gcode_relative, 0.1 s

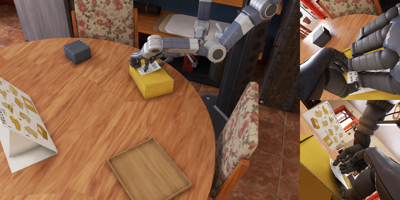R 521 -11 117, 62 -40 -67, 75 6 66, 49, tips 14 11 123, 21 75 125, 4 76 125, -12 76 122, -27 78 109. L 591 -25 100, 1 -1 -100, -17 98 -1, 33, tips 17 -23 124, 21 -71 125, 4 -70 125, -13 -71 122, -28 -73 109. Base. Camera 1171 1096 1038, -36 -64 -68, -88 48 2

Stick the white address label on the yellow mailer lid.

T1 G91 G1 X0.4 Y-0.1 Z-0.3 A0.0 B0.0 C0.0 S47.1
T2 G91 G1 X0.4 Y-0.1 Z-0.3 A0.0 B0.0 C0.0 S20.2
